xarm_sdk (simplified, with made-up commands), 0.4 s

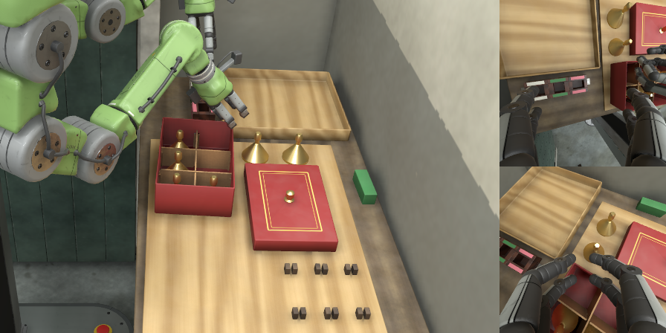R 434 208 907, 49 27 -83, 48 -88 0, 19, tips 19 -17 146, 18 18 147, -18 17 146, -18 -18 146. L 379 397 958, 14 -28 -95, -12 -96 27, 126, tips 18 74 147, 18 -74 147, -18 -74 147, -18 74 147. Base. Camera 262 -1077 1762, 14 78 -61, 99 -9 11
right.set_servo_cartesian([434.4, 207.8, 907.4, 179.8, -34.0, 28.9])
right.set_gripper_position(128)
right.move_thumb(18.5, -17.3, 146.5)
right.move_index(18.4, 17.7, 146.7)
right.move_middle(-18.4, 17.5, 146.4)
right.move_ring(-18.4, -17.5, 146.3)
left.set_servo_cartesian([378.7, 396.8, 957.9, 164.2, -9.9, -4.4])
left.set_gripper_position(850)
left.move_thumb(18.4, 74.0, 146.6)
left.move_index(18.4, -74.1, 146.5)
left.move_middle(-18.4, -74.1, 146.5)
left.move_ring(-18.4, 74.1, 146.5)
base.move(0.0, 0.0, 0.0)

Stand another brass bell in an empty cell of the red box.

right.set_servo_cartesian([532.1, 210.4, 906.8, 179.5, -36.2, 30.9])
right.set_gripper_position(127)
right.move_thumb(18.5, -16.9, 146.6)
right.move_index(18.4, 17.0, 146.8)
right.move_middle(-18.4, 17.0, 146.3)
right.move_ring(-18.4, -17.0, 146.3)
left.set_servo_cartesian([378.4, 396.7, 958.0, 164.2, -9.9, -4.4])
base.move(0.1, 0.0, 0.0)
